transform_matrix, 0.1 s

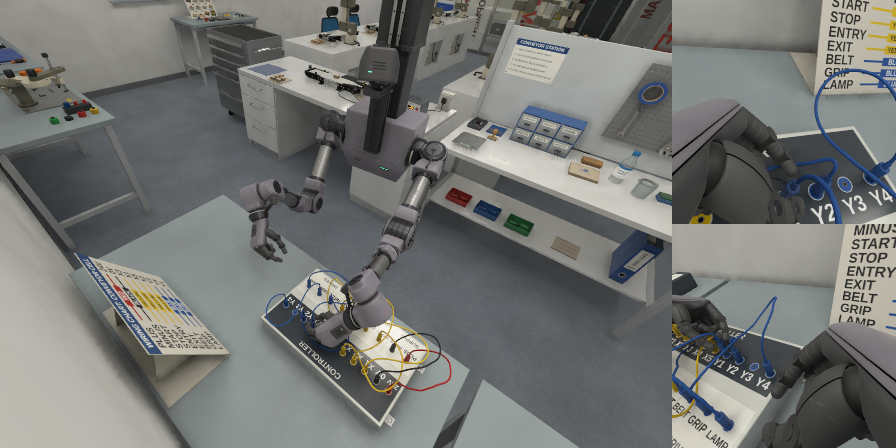R 610 -61 153, -20 68 -71, 98 15 -13, 11, tips 15 28 124, 22 65 126, 5 43 74, -11 40 66, -27 37 59. L 721 155 92, -26 -65 -71, -96 16 21, 9, tips 15 -30 124, 22 -63 126, 5 -44 76, -11 -40 66, -27 -38 59. Base. Camera 1106 406 936, -64 -35 -68, -52 85 6
right matrix: -0.021 0.980 -0.197 0.610 0.716 0.152 0.681 -0.061 0.698 -0.126 -0.705 0.153; gripper: 0.011; thumb: 0.015 0.028 0.124; index: 0.022 0.065 0.126; middle: 0.005 0.043 0.074; ring: -0.011 0.040 0.066; little: -0.027 0.037 0.059
left matrix: 0.021 -0.965 -0.263 0.721 -0.740 0.162 -0.653 0.155 0.672 0.208 -0.710 0.092; gripper: 0.009; thumb: 0.015 -0.030 0.124; index: 0.022 -0.063 0.126; middle: 0.005 -0.044 0.076; ring: -0.011 -0.040 0.066; little: -0.027 -0.038 0.059
base: 0.000 0.000 0.000

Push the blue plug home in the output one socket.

right matrix: -0.021 0.980 -0.197 0.610 0.717 0.152 0.681 -0.061 0.697 -0.126 -0.706 0.153; thumb: 0.014 0.028 0.125
left matrix: 0.019 -0.964 -0.264 0.719 -0.734 0.165 -0.658 0.152 0.678 0.206 -0.705 0.092; gripper: 0.003; thumb: 0.015 -0.033 0.124; index: 0.021 -0.058 0.126; middle: 0.005 -0.044 0.075; ring: -0.012 -0.040 0.066
